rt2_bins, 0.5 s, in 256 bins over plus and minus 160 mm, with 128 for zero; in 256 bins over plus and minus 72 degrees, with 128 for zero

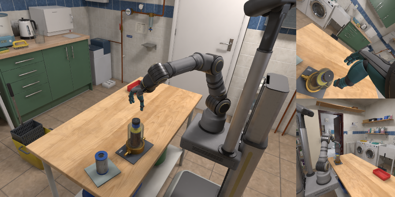R 355 358 1096, 0 0 -100, 94 -33 0, 59, tips 13 3 105, 18 76 106, 3 75 105. Base. Camera -34 975 1558, 41 -76 -50, -86 -50 6

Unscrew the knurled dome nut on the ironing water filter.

0 128 129 109 128 128 125 67 128 128 128 128 128 128 128 128 128 128 128 128
